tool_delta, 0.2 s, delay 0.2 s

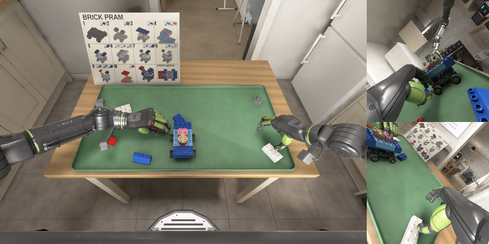R 302 531 303, -9 99 14, -50 -17 85, 67, tips 15 6 125, 24 89 125, 6 88 125, -10 40 66, -21 39 60. L -70 544 334, 70 72 1, -72 70 -2, 12, tips 15 -34 125, 24 -60 125, 6 -60 126, -10 -40 66, -22 -39 59. Base. Head 0 55. Camera 594, 0 82 57, 100 0 0

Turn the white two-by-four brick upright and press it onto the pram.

R500485491508500500507t500496499i500503500m500504500r499500500l500500500 L500500500t500500500i500500500m500500500r500500500l500500500 B500500500 E501500
